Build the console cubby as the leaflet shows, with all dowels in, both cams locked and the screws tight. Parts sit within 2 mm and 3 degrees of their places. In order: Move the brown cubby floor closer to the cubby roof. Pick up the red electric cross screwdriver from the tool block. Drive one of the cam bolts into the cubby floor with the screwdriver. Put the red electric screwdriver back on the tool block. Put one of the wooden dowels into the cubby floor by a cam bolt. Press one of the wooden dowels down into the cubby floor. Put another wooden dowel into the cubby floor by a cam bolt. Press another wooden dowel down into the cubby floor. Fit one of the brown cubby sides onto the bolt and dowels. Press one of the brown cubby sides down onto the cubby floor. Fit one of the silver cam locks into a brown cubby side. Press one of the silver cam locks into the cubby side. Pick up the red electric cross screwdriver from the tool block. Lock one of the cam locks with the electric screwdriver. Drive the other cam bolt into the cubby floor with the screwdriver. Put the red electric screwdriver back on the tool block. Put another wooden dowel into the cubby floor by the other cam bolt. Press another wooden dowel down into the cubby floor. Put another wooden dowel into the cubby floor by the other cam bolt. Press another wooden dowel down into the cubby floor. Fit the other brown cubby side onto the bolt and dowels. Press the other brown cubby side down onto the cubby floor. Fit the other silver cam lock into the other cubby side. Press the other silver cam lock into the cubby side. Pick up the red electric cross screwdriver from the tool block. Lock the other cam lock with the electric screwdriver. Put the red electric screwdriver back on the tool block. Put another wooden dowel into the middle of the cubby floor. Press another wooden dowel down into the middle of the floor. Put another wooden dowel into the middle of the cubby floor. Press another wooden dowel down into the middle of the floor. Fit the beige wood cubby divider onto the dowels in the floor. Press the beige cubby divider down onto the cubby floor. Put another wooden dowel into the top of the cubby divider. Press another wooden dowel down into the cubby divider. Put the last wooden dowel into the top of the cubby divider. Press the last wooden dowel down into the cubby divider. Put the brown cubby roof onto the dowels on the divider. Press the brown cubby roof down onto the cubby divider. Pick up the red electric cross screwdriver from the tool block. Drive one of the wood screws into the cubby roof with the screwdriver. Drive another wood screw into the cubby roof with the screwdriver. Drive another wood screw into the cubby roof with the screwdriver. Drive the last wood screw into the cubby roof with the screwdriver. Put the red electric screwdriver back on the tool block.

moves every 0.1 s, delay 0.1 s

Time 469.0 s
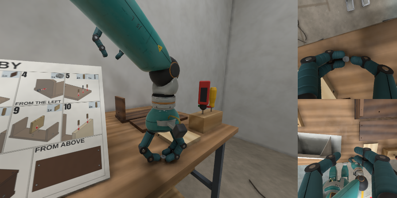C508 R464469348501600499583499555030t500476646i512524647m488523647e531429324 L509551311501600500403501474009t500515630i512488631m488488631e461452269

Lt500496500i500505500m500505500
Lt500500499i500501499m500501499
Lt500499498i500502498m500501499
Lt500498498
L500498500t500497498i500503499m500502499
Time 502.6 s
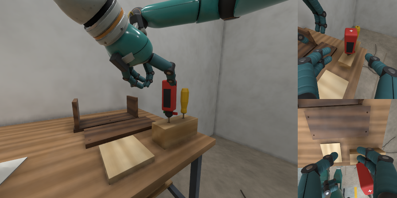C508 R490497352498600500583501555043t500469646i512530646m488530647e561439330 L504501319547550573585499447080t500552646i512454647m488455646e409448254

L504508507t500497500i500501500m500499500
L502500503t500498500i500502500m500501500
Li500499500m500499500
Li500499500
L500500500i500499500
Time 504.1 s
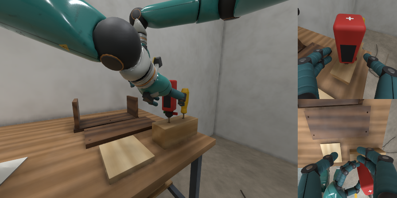C508 R490497352499600500583501555043t500469646i512530646m488530647e561439330 L516515333549550572583499445075t500547646i512455647m488455647e421461264

L504504506
hold
L500500500
Lt500497500i500503500m500503500
Lt500496500i500505500m500505500
Lt500495500m500505500
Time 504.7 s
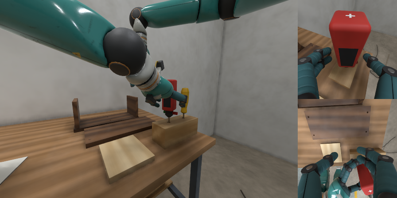C508 R490497352498600500583501555043t500469646i512530646m488530647e561439330 L518516336549550572583499445072t500545646i512456647m488456647e424462266

Lt500495500i500505500m500505500
Lt500495500i500505500m500505500
Lt500495500i500505500m500505500
Lt500495500i500505500m500505500
Lt500495500i500505500m500505500
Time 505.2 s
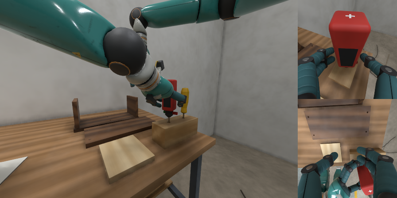C508 R490497352498600500583501555043t500469646i512530646m488530647e561439330 L518516336549550572583499445058t500538646i512463647m488463647e424462266

Lt500495500i500505500m500505500
Lt500495500i500505500m500505500
Lt500495500i500505500m500505500
Lt500495500i500506500m500505500
Lt500495500i500506500m500505500
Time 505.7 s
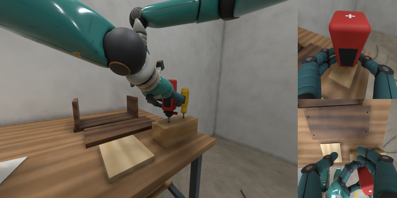C508 R490497352498600500583501555043t500469646i512530646m488530647e561439330 L518516336549550572583499445043t500530646i512470647m488471647e424462266

Lt500495500i500506500m500505500
Lt500494499i500505499m500504499
Lt500480493i500516495m500515496
Lt500467485i500526490m500525491
Lt500463481i500530488m500529489
Lt500463481i500531488m500530488
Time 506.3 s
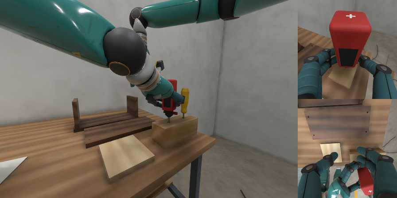C508 R490497352498600500583501555043t500469646i512530646m488530647e561439330 L518516336549550572583499445036t500526645i512473647m488473647e424462266

Lt500464482
hold
hold
L500494500
L500488500
L500479500
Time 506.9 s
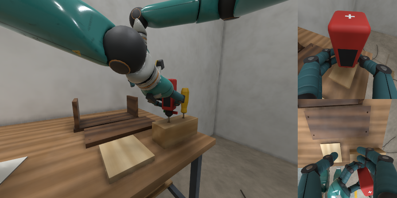C508 R490497352499600500583501555043t500469646i512530646m488530647e561439330 L518515336548550572583499445035t500526645i512473647m488473646e424461266

L500473499
L500467499e501469494
L500465500e503466493
L501471500e502473494
L500481500e501484495
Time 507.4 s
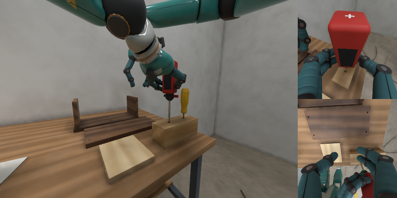C508 R490497352498600500583501555043t500469646i512530646m488530647e561439330 L518500336548550572583499445035t500526645i512473647m488473646e425448263

L500491500e501493498
Le500497499
hold
L500498500
L499499499
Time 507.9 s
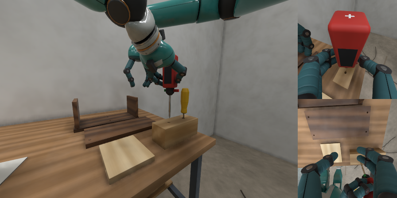C508 R490497352498600500583501555043t500469646i512530646m488530647e561439330 L518497336549550572583499445035t500526645i512473647m488473646e425444262

L495498497498498498500
L490496493495496495500
L481494487490493491500
L474491482485490487500
L468489478482487484500e470489479
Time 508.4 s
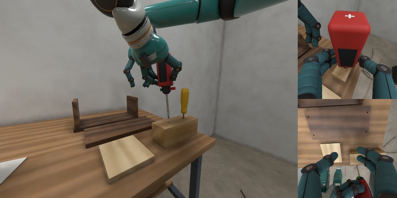C508 R490497352498600500583501555043t500469646i512530646m488530647e561439330 L512495331548553570587484453035t500526645i512473647m488473646e420443259

L465488476481486483500e468489475
L468489477482486484500e471490475
L472491480484487486500
L481492487488490490500
L489497493492494494500
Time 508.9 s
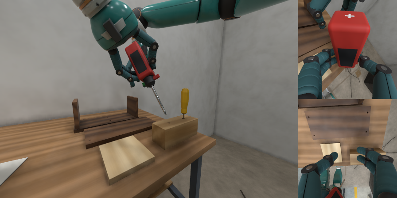C508 R490497352498600500583501555043t500469646i512530646m488530647e561439330 L495490320547561563585449486035t500526645i512473647m488473646e404439247

L496498497
hold
hold
hold
B506503500
B516509500
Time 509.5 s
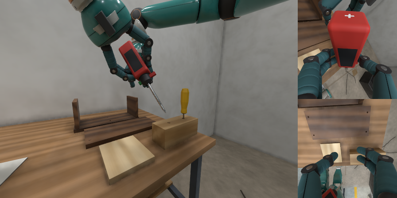C508 R490497352498600500583501555043t500469646i512530646m488530647e561439330 L493489319547563562584446491035t500526645i512473647m488473646e402438245

L497500501 B527515500
B537520500
B545524500
B551527499
B554529499
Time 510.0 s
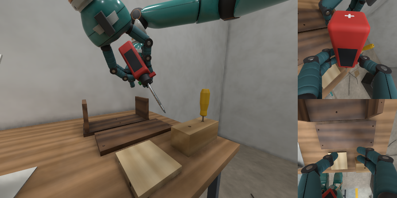C508 R490497352498600500583501555043t500469646i512530646m488530647e564439328 L493489319547563562584446491035t500526645i512473647m488473646e405438243

B555530499
B553530500
B550528500
B544524500
B537520500
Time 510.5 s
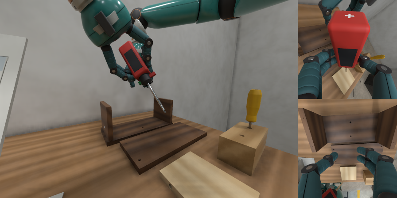C508 R490497352499600500583501555043t500469646i512530646m488530647e564439328 L493489319547563562584446491035t500526645i512473647m488473646e405438243

B528515500
B517509499
hold
hold
hold
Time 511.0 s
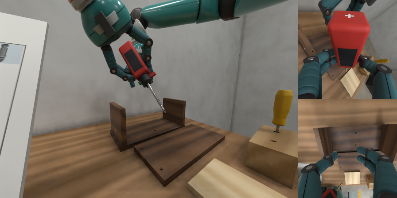C508 R490497352499600500583501555043t500469646i512530646m488530647e561439330 L493489319548563562583446491035t500526645i512473647m488473646e402438245

hold
hold
hold
hold
L500499499
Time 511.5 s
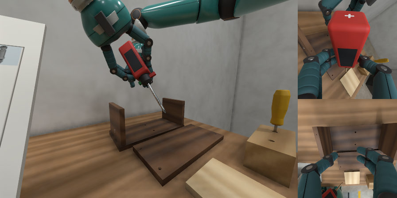C508 R490497352499600500583501555043t500469646i512530646m488530647e561439330 L493489319547563562584446491035t500526645i512473647m488473646e402438245

R499500499 L494499498497498498500
R497500498 L486500497494495495500
R496500497 L477499494491491492500
R495500496 L469499492487488490500
R493500495 L461500490483485488500
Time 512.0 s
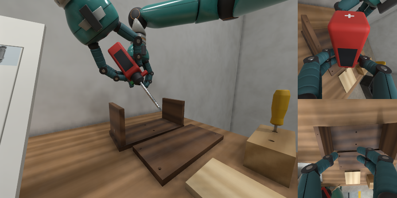C508 R489497351499600500583501555043t500469646i512530646m488530647e561439330 L486489317547565560579439506035t500526645i512473647m488473646e398439241

R491501494 L456502489481482487500e479502473
R489501493 L454502489481481487500e480503472
R488501491 L455503490481480487500e482505474
R486502490 L455505491481480488500t500465484i500532487m500531488e485504476
R484503489500500499500 L455506491481480488500
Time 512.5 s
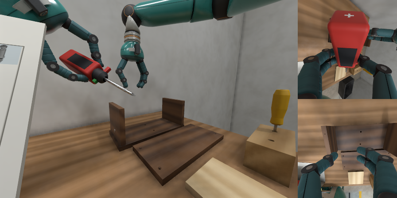C508 R483498347498600500583501555043t500469646i512530646m488530647e556439330 L461491311545574551552433553035t500525645i512473647m488473646e387442227

R483504488 L456510491481479489500
R482504488 L456512492481478490500
R483505488 L458516494481478491500
R484506488 L461520496482477491500
R486507490 L467527500482477492500
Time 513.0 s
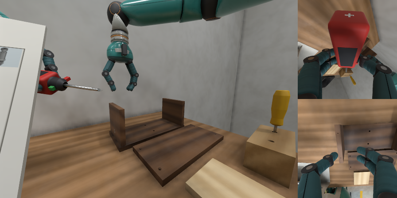C508 R473501341500600500583500555043t500469646i512530646m488530647e548439331 L437499307542582540510453587035t500526645i512473647m488473646e381445217

R489508492 L474533504482477492500
R493510495500500500500 L486539508483476493500e505508518
R497511497 L498540511483476494500e509506525
R499511498 L508538513483477495500e512508530
R500511499 L513535514485478496500e514508531
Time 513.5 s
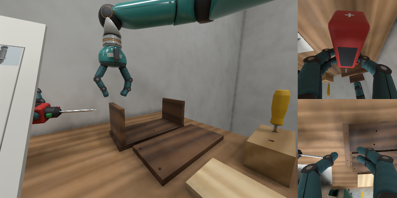C508 R469505338500600500583500555043t500469646i512530646m488530647e543441331 L429519311538588529464486592035t500526645i512473647m488473646e382450223

R500509500e499500500 L511532510490484498500e512508525
R501507500 L507527505495491499500e507507514
R500504499 L503521502498496499500
L501516500
R500501500 L500508500
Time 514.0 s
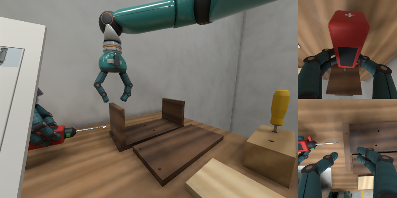C508 R469510338500600500583500555043t500469646i512530646m488530647e542442331 L433535314536590524445500583035t500526645i512473647m488473646e387455234

hold
R500500500
hold
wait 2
R500504500
R500509500
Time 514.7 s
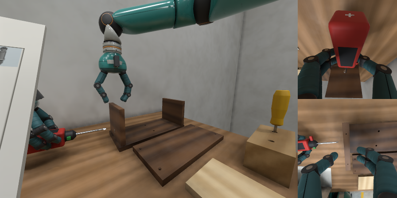C508 R469510338500600500583500555043t500469646i512530646m488530647e542442331 L433536314536590524445500584035t500526645i512473647m488473646e387457235

R500514500
R500516500
R500517500
R500516500
R500514499
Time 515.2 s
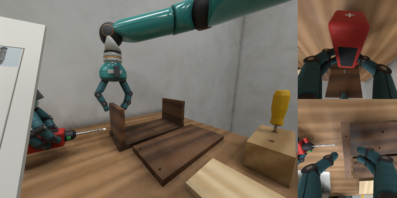C508 R469518338500600500583500555043t500469646i512530646m488530647e541445332 L433536314536590524445500584035t500526645i512473647m488473646e387456235

R500511500
R500506500
hold
hold
Rt500504500i500496500m500495499
Rt500505500i500495500m500494499
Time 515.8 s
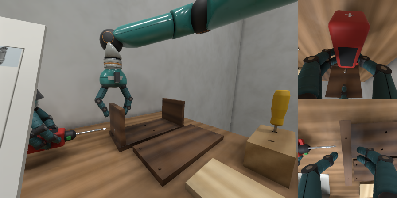C508 R469522338500600500583500555043t500469646i512530646m488530647e541448333 L433536314536590524445500584035t500526645i512473647m488473646e387456235

Rt500505500m500494500
Rt500505500i500495500m500495500
Rt500505500i500495500m500495500
Rt500505500i500495500m500495500
Rt500505500i500495500m500495500
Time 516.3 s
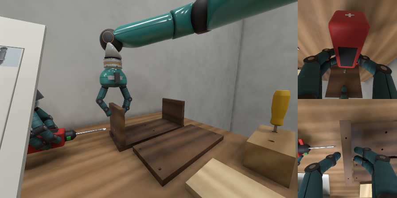C508 R469522338500600500583500555028t500477646i512523646m488522647e541448333 L433536314536590524445500584035t500526645i512473647m488473646e387456235

Rt500505500i500495500m500495500
Rt500505500i500495500m500495500
Rt500505500i500495500m500495500
Rt500505500i500495500m500495500
Rt500501500i500495500m500499500
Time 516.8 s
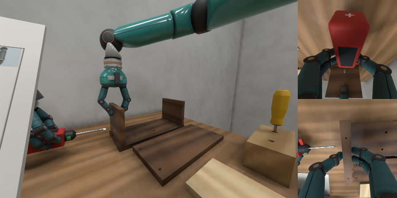C508 R469522338500600500583500555014t500484646i512516647m488515647e541448333 L433536314536590524445500584035t500526645i512473647m488473646e387456235

Rt500513494i500491496m500490496
Rt500526485i500481490m500480490
Rt500535477i500473485m500472485
hold
hold
Rt500533479
hold
R501498500
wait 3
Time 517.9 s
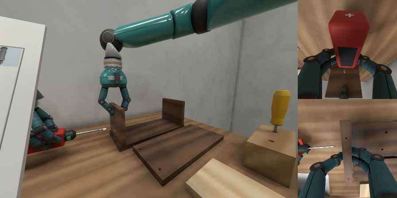C508 R469522338500600500583500555009t500487645i512513646m488513646e541448333 L433536314536590524445500584035t500526645i512473647m488473646e387456235

R500500500 L502500500499500501500
R500501500 L505502501499500502500
R499501499 L506503501499500503500
R499503499 L506502501
R499505499 L506501502499500501500
R498507498 L506502503499500501500
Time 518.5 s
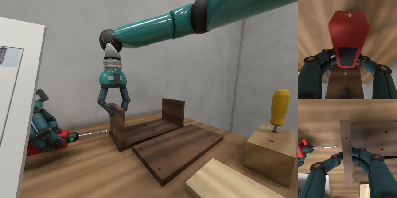C508 R469522338500600500583500555009t500487644i512513646m488513646e541448333 L435537315534591523445499584035t500526645i512473647m488473646e388456237

R498508498 L505501503499500501500
R498509498 L504500503
R498510498 L503500503
R498510498 L502500503
R498510498 L501499502
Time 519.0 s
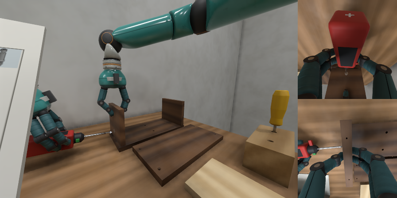C508 R468523338500600501584500555009t500488644i512514646m488514646e540448333 L438538316533592522445500584035t500526645i512473647m488473646e390456240

hold
hold
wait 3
L498499501
hold
hold
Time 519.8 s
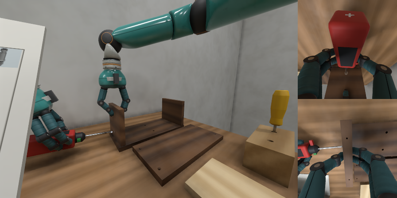C508 R468523338500600501584499555009t500488644i512514645m488514646e540448333 L439538317533592522445500584035t500526645i512473647m488473646e391456240

hold
L499500502
L500501503
L502501503
L503500503
L503500503
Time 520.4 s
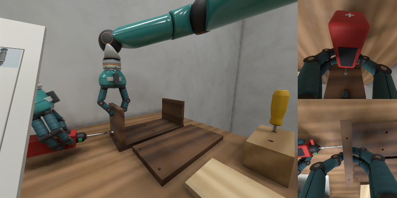C508 R468523338500600501584499555009t500488644i512514645m488514646e540448333 L439539317533592522445500584035t500526645i512473647m488473646e391457241

L504499504
L504499504
L505499504
L505500504
L503501504
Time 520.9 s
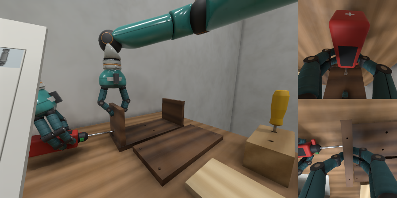C508 R468523338500600501584499555009t500489644i512515646m488515646e540448333 L440539318532592521445500584035t500526645i512473647m488473646e392457242

L504500504
L505499504
L507499505
L508499506
R498510498499500501500 L509498507
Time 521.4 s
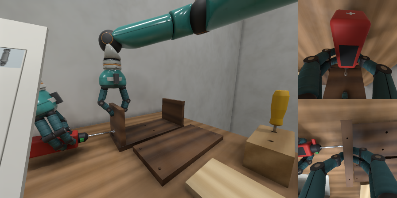C508 R468523338500600501584499555009t500489644i512515646m488515646e540448333 L440540318532592521445500583035t500526645i512474647m488474646e392457243

L510498507t500463481i500530488m500529489
L511498508
L512499508
hold
hold
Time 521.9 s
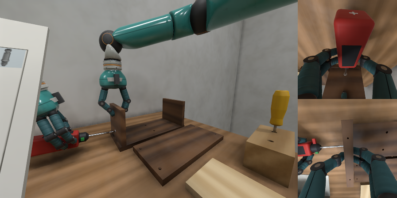C508 R469523338500600501584499555009t500489643i512516646m488516646e541448333 L441540319532593520445502583035t500527645i512475646m488475645e393457244

hold
hold
hold
hold
hold
L509498505
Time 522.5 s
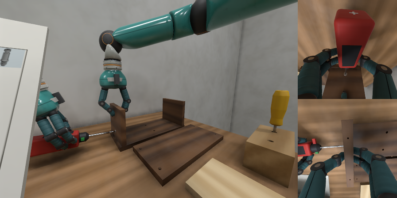C508 R469523338500600501584499554009t500489643i512516646m488516646e541448333 L441540319532593520444502583035t500527645i512475646m488475645e393457244

L507498504
L504498503
L501498501
L497498498
L493498495
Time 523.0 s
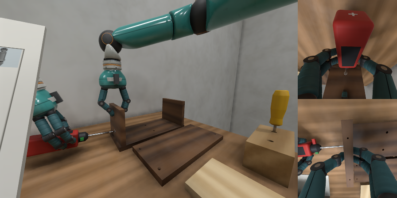C508 R468523338500600501584499555009t500489643i512515646m488515646e540448333 L440539318533592521445501583035t500527645i512475646m488475645e392457242

L488498492
L485498491
L485498491
L489499493
L494499497
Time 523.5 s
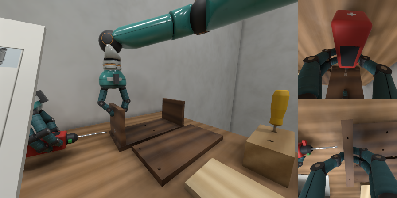C508 R468523338500600501584499555009t500489643i512515646m488515646e540448333 L434538314533592522445500583035t500527645i512474646m488475646e388456237

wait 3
R498507498
R498505498 L499500500
R499502499
R500499499
R500498500
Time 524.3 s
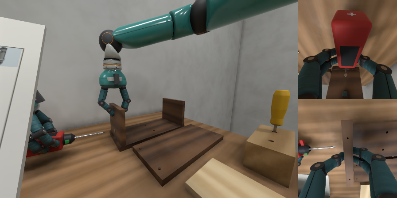C508 R469523338500600501584500555009t500489644i512515646m488515646e541448333 L433538313533592522445500584035t500527645i512474646m488475646e387456236

R500496500t500524486i500478491m500478491
Rt500509496i500492498m500492498
Rt500499500i500501500m500501500
Rt500498500i500502500m500502500
Rt500498499i500503499m500503499
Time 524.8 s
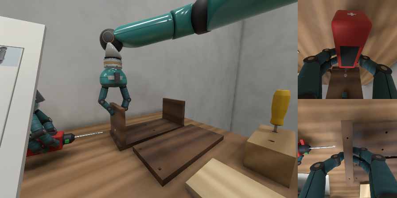C508 R469522338500600500584500555012t500487644i512516646m488516647e541448333 L433538313533592522445500584035t500527645i512474646m488475646e387456236

Rt500497499i500503499m500503499
Rt500486501i500512500m500512500
R501501500t500485502
hold
Rt500494500
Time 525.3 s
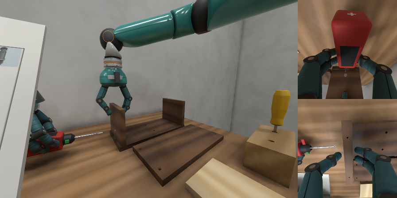C508 R469522338499600500584500555034t500475645i512527646m488526646e541448333 L433538313533592522445500584035t500527645i512474646m488475646e387456236

hold
hold
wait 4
R500501500
hold
hold
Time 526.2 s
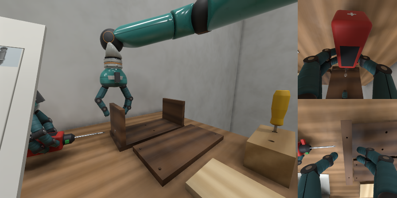C508 R469522338500600500584500555043t500469645i512530646m488530646e541448333 L433538313533592522445500584035t500527645i512474646m488475646e387456236

Lt500463482m500530488
hold
L500498500
R500499499 L500492500
R500497499 L499485500
R500494500 L496478496502504500500
R500492500 L492474492504509501500
R500489500 L491469486508516501500
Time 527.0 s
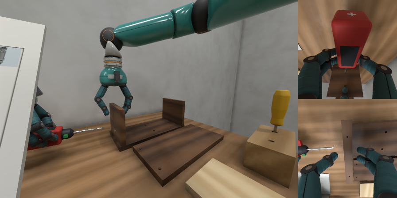C508 R469521338500600500584500555043t500469645i512530646m488530646e542447333 L432533313533592522447499585035t500527645i512474646m488475646e387454234

R500488500e499491497 L497465481512524502500
R500487500 L512465484514527502500e491490478
R500486500 L528467491515527503500e498490490
R501485501 L538470498516527503500e502493500
R501487500 L541474500516527503500e504495505
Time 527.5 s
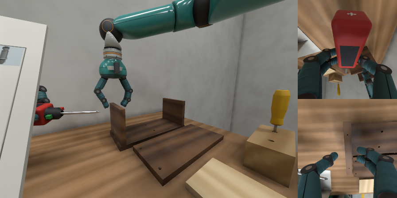C508 R469514338499600500584500555043t500469645i512530646m488530646e542443332 L436514306540587527487476596035t500527645i512474646m488475646e382449223

R501487501 L543477502517526504500
R503486503 L544479503518525504500
R508486506 L545480504518525504500
R513488508 L545481505518525505500
R516489511 L546482506519525505500
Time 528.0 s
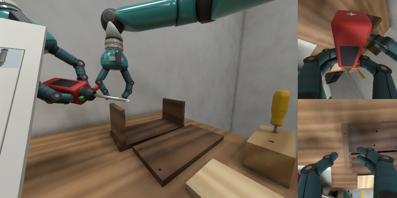C508 R471507339499600500584500555043t500469645i512530646m488530646e544441331 L460502307550581533534447578035t500527645i512474646m488475646e385448228

R518489512 L547483506520524505500e514497521
R519490513 L546483506521523506500e517495521
R520490513 L546483506521523506500e519496522
R518491512 L546484507521522506500e520497522
R516493511 L546484508522521506500e521498522
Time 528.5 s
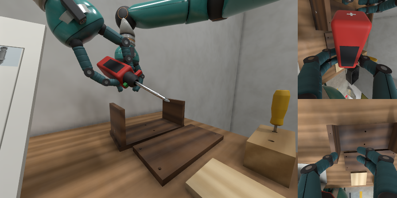C508 R481501346499600500584501555043t500469645i512530646m488530646e554439331 L486493310558573537567432530035t500527645i512474646m488475646e394446241

R514495510 L546485507523521507500e524497522
R512495509 L546485507523520507500e525495520
R509497506 L541487507520518506500e525495518
R507498504 L535489506517515506500
R505498503 L526491505514511504500
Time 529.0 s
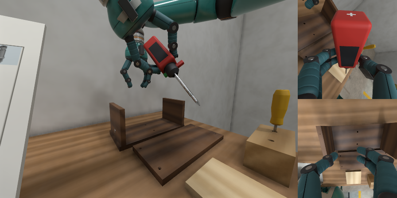C508 R488498351499600500583501555043t500469645i512530646m488530646e559439330 L511485314565564542576440474035t500527645i512474646m488475646e408444252

R504499502 L518495502510508503500
L509496501
L503498500502501500500
L500499500
hold
